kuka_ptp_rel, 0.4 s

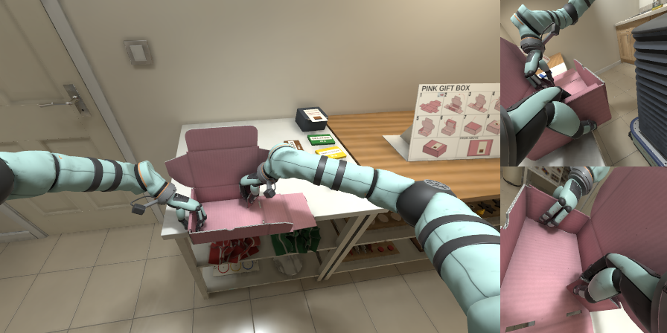R joints 63 43 -62 90 90 -64 24, 517 -72 899, -13 0 -99, 63 77 -8, 0, tips 13 34 104, 16 44 103, 3 44 103. L joints 93 41 -122 73 -17 61 78, 450 96 881, -40 -10 -91, -5 99 -9, 4, tips 15 -28 104, 17 -45 104, 3 -46 103. Torso joints 277. Base. Head -8 38. Camera 121 -12 1412, 73 -11 -68, -14 -99 1

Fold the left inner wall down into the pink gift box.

R: PTP_REL {A1 0.04, A2 -0.13, A3 0.00, A4 -0.28, A5 0.11, A6 -0.01, A7 -0.18}
L: PTP_REL {A1 -0.50, A2 -0.70, A3 -0.01, A4 -1.47, A5 -0.26, A6 1.47, A7 -0.36}
L: GRIP(0.0)
L: SET_thumb({thumb_x -0.3, thumb_y 4.3, thumb_z 1.7})
L: SET_index({index_x 0.3, index_y -3.0, index_z 0.8})
L: SET_middle({middle_x 0.9, middle_y -1.8, middle_z 0.8})
